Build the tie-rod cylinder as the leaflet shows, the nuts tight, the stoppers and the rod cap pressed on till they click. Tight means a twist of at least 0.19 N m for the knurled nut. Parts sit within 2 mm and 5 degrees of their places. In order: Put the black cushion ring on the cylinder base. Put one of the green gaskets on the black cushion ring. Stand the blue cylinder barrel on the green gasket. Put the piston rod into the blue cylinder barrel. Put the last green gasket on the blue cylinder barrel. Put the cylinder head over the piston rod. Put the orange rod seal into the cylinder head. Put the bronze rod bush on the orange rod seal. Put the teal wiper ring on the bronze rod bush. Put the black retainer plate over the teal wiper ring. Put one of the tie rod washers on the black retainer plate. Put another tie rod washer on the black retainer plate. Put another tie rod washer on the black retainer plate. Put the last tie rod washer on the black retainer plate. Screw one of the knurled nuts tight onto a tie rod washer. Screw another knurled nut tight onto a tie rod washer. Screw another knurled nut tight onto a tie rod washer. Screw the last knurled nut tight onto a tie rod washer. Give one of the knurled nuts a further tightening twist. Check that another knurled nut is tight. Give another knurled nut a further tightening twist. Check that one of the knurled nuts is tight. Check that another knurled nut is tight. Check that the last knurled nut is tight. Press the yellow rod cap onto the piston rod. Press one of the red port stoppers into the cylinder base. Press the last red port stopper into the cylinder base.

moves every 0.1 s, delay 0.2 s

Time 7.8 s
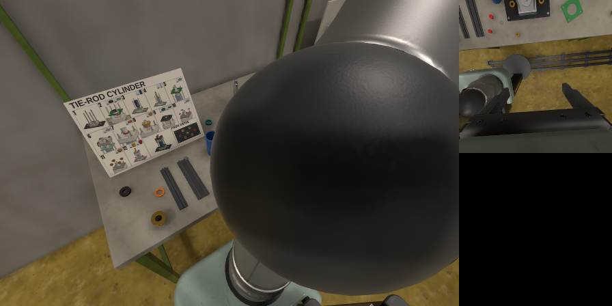C551 R568577336500600499585500552110e512514265

hold
R496499500
R490498500
R478501501
R464507501
R454511501
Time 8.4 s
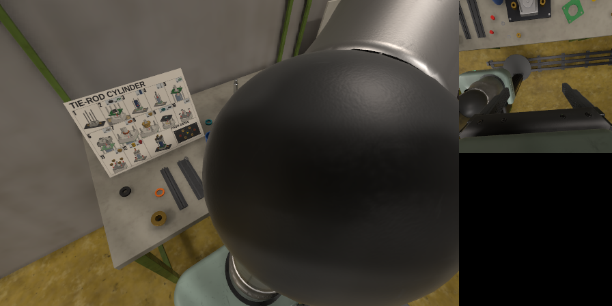C551 R565576336500600500585500552110e511515264

R450514501
R463512500
R484505500e504501491
Re513500494
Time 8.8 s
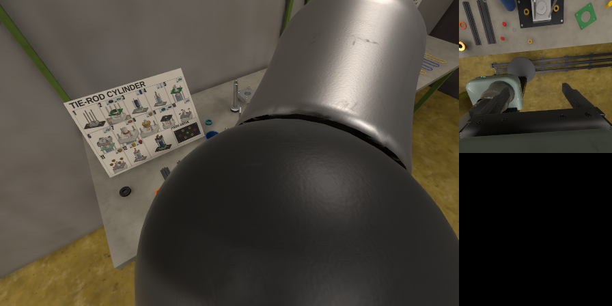C551 R545581337501600499585500552110e506516256

Re516500495
R500500500e515500495
Re515500495
Re515500495
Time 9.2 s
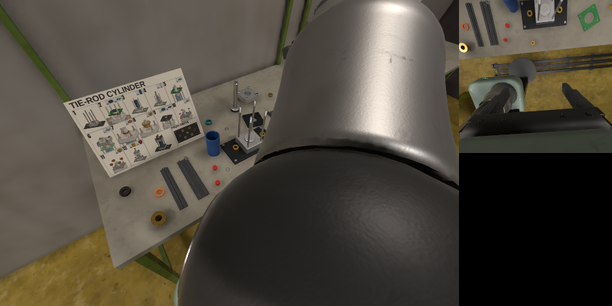C551 R543582337500600499585500552110e510517253

Re515500495
Re515501495
R499501500500500500460e515501496
R484506500500500500460e511501495
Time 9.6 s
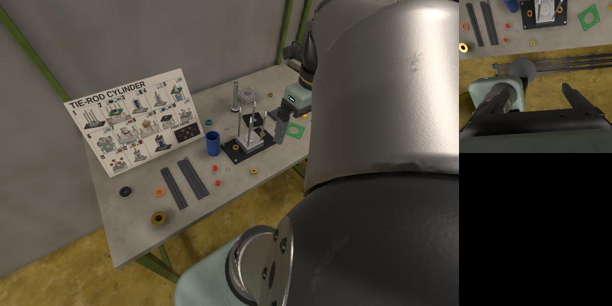C551 R543582337500600500585500552110e517517251

R464513501500500500460e504502494
R451518501500500500483
R449519501
R449520501
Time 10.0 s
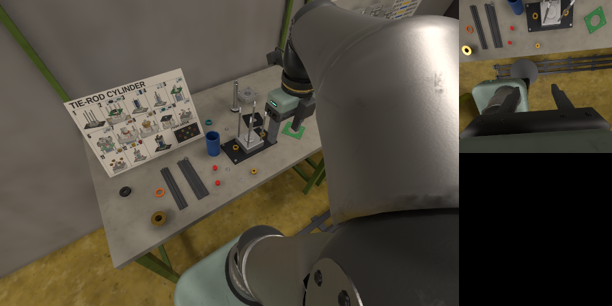C551 R533586337501600499585500552054e521517248

R449520501
R449520501
R449521501
R449521501
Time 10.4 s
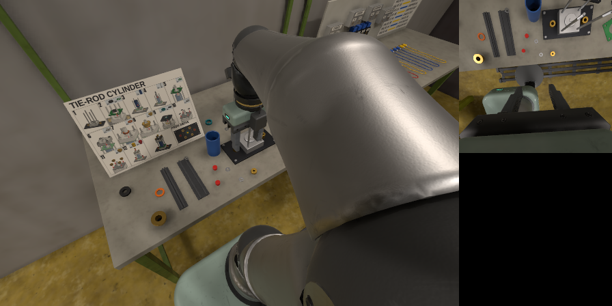C551 R511595338501600500585499552054e521517250

R449522501
R450522501
R450522502
R450522502
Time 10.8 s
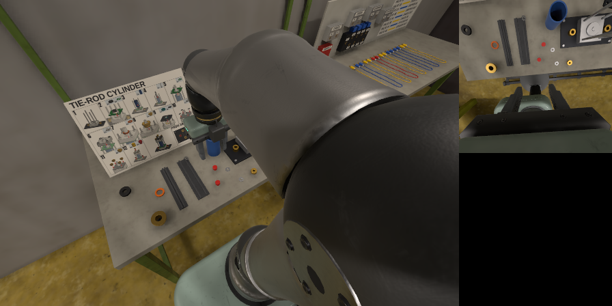C551 R488604339501600500585499552054e520515258

R450523502
R450523502
R450524502
R450524502
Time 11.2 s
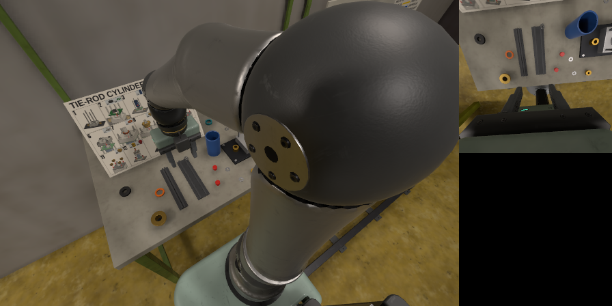C551 R467614339501600500585499552054e516514273

R450525502
R451525501
R451526502
R451527502
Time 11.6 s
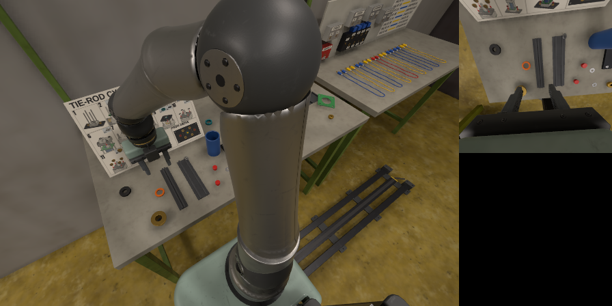C551 R445625340501600500585500552054e508516293

R452528502
R454529502501499501500
R455530502
R458532502
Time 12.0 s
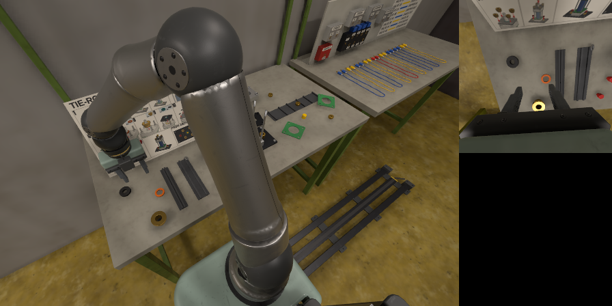C551 R424637340501600500585500552054e494524310

R463533502
R475528502
R487520501
R496511501
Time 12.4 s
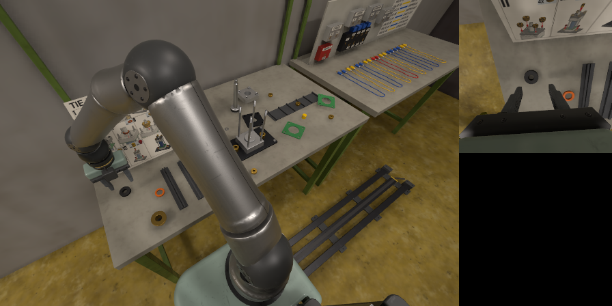C551 R407651341501600500585500553054e477536319

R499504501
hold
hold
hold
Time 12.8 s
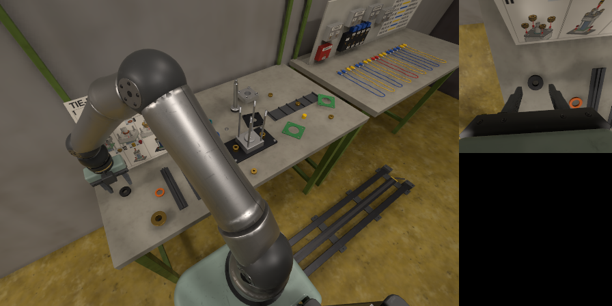C551 R405655341500600500585500553054e473539321

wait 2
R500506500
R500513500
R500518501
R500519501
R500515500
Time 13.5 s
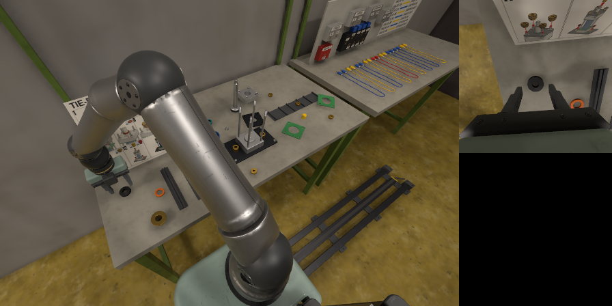C551 R405657341500600500585500553054e472541321

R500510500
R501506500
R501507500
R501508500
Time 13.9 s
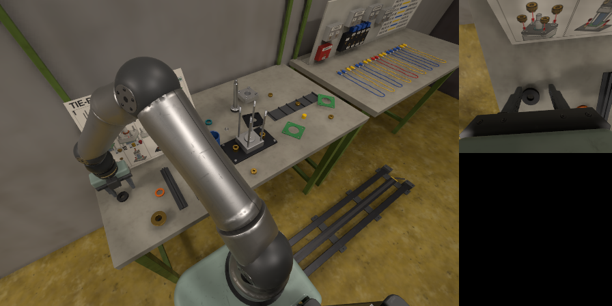C551 R405663342499600500585500553054e469543323

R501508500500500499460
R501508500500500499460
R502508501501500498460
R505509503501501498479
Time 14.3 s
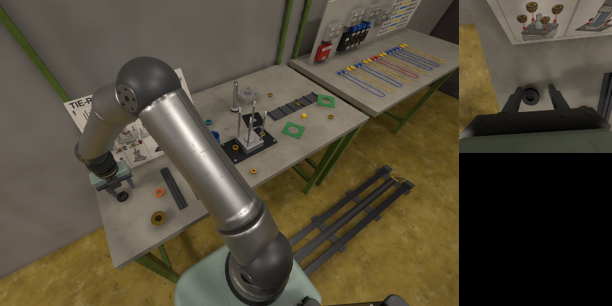C551 R404663341498600499585502553051e470543324

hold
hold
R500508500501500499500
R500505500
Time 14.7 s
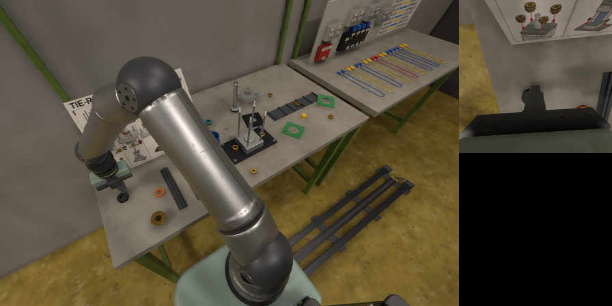C551 R405663342499600500585501553000e470543324

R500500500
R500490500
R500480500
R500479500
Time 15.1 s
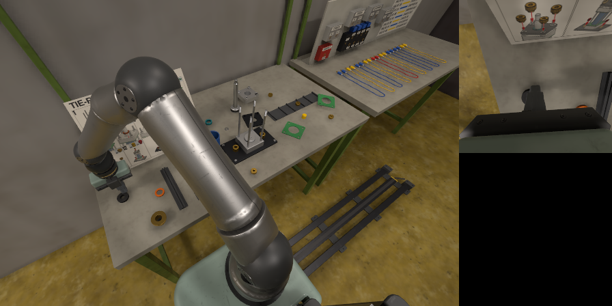C551 R405663341500600500585500553000e470543323

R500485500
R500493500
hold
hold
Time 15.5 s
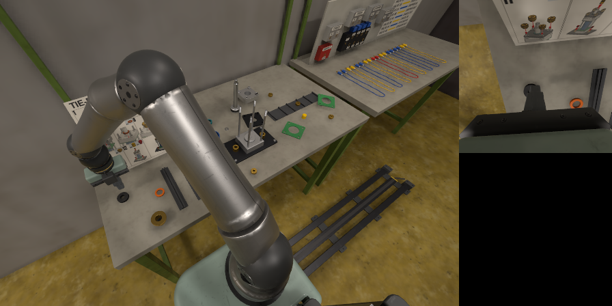C551 R405655341500600500585500553000e473539321

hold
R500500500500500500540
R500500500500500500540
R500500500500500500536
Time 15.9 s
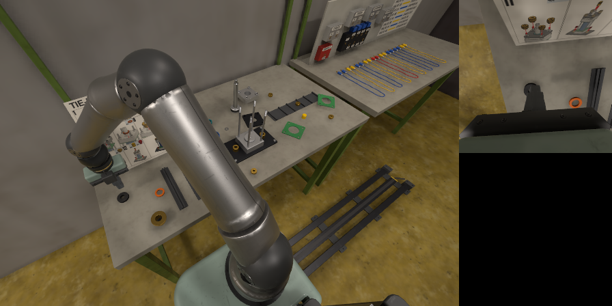C551 R405654341500600500585500553003e473539321

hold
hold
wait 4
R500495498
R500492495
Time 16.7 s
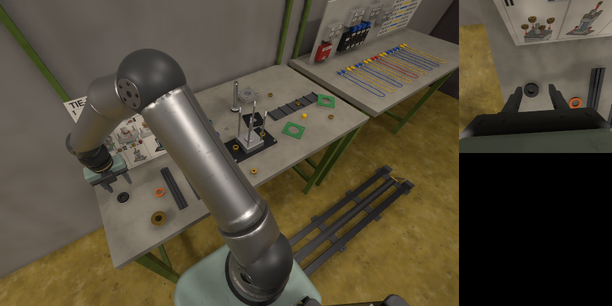C551 R405654341500600500585500553054e473539321

R500502488
R500517483
R500525488
R500524495
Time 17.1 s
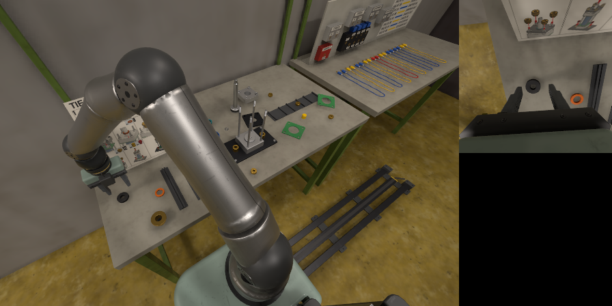C551 R405655338500600500585500553054e473538319

R500518499
R500510499
R500505500
R500503500
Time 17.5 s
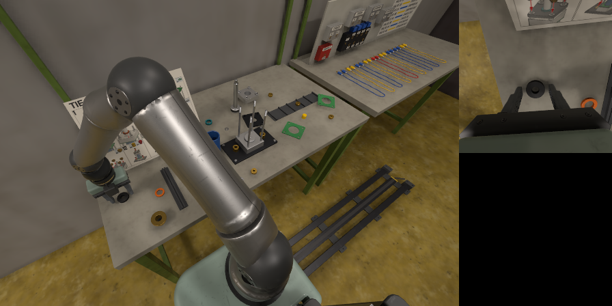C551 R405664335500600500585500553054e469542320

R500502500
hold
R500501500
R500501500500500500460
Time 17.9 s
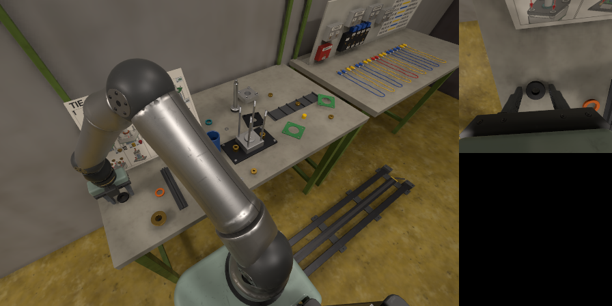C551 R405665335500600500585500553054e468542320

R500500500500500500460
R500501500500500500460
hold
R500498500
R500495500
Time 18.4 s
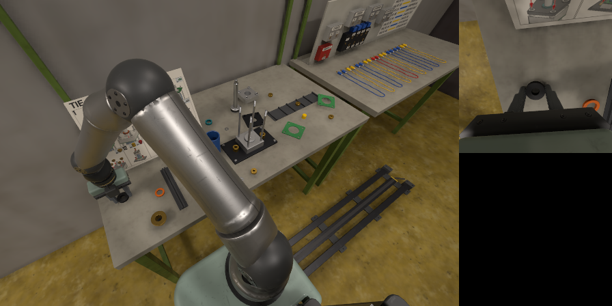C551 R405665335500600500585500553039e468543320

R500488500
R500480500
R500478500
R500482500
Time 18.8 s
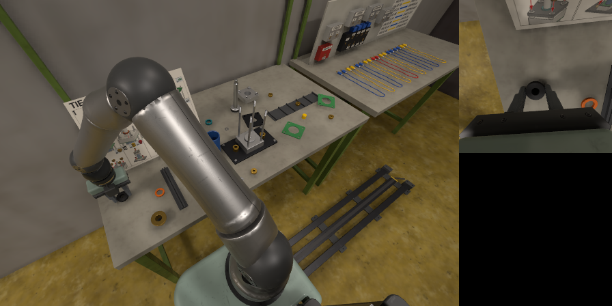C551 R405662335500600500585500553039e469541319

R500489500
R500496500
hold
hold
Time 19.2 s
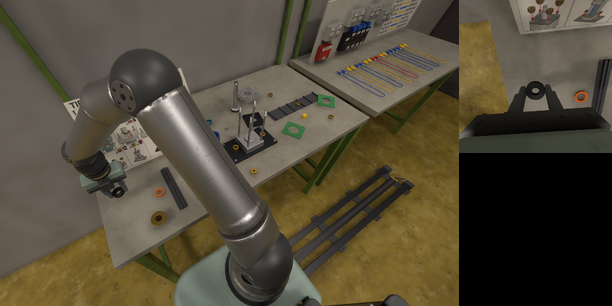C551 R405655335500600501585500553039e472538317

hold
R504495502
R509489505
R520483511
R531479516
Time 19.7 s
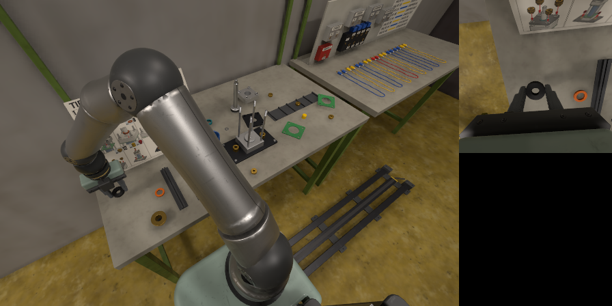C551 R406654336500600500585500553039e473537317

R539477520e535482499
R542478522
R544479524
R544479523
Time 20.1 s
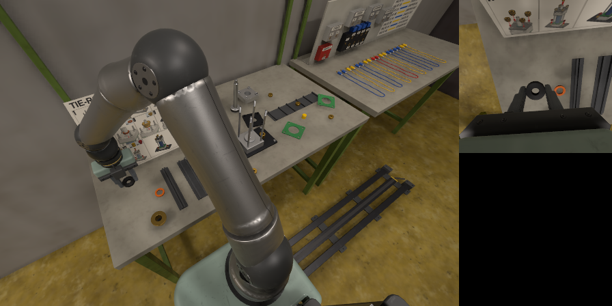C551 R418645342500600501585500553039e485530316

R544480523
R544481523
R544481524
R544481524
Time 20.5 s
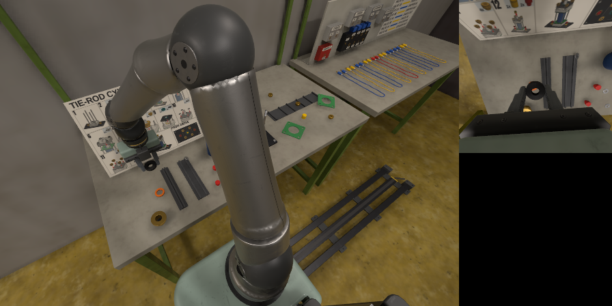C551 R437636352500600500585500553039e499523312

R545482524
R545482524
R545483524
R545483524
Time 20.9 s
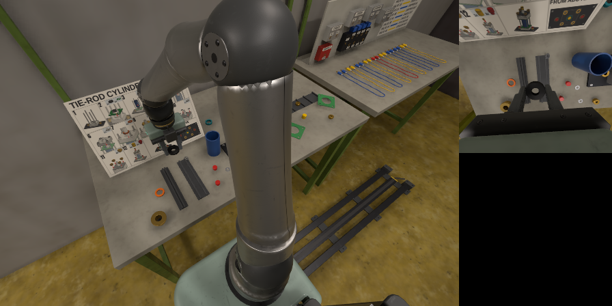C551 R457628363500600500585500553039e508519306

R545483524
R545484524
R545485525
R546485525
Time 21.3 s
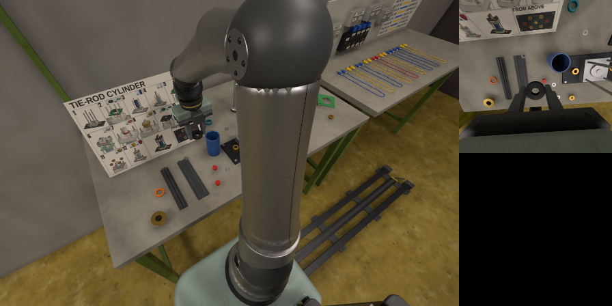C551 R477620373500600500585500553039e514518302

R546485524
R546486524
R546488525
R545490525
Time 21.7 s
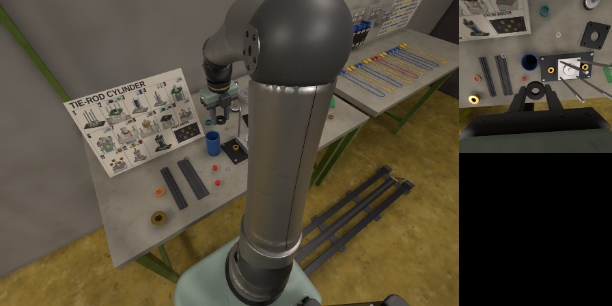C551 R497613384500600500585500553039e519518303

R543493524e515505515
R539497521
R528502514
R515506508
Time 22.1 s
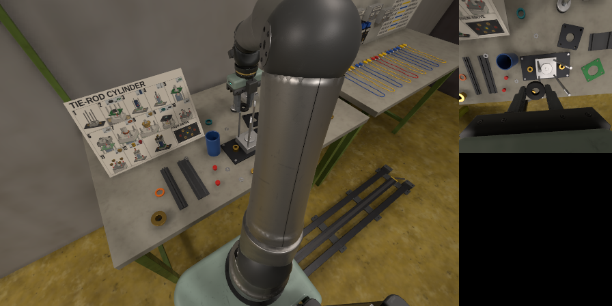C551 R517609394500600500585500553039e524520309

R506505503
R502502501
hold
hold
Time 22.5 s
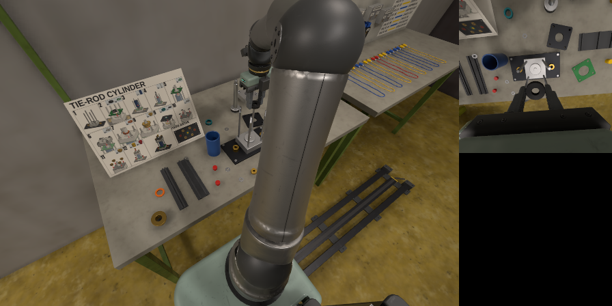C551 R526610398500600500585500553039e527522312

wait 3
R499503501
R498507502
R498516502
R499523501
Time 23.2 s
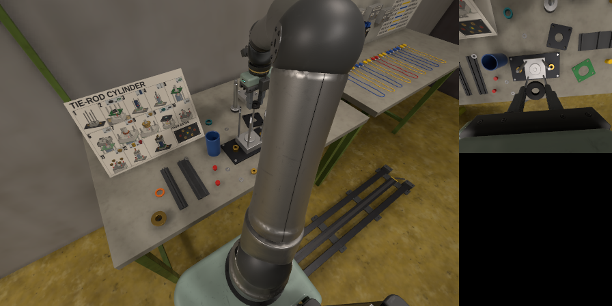C551 R525611399500600500585500553039e527522313

R500529501
R500532500
R500533500
R500532500
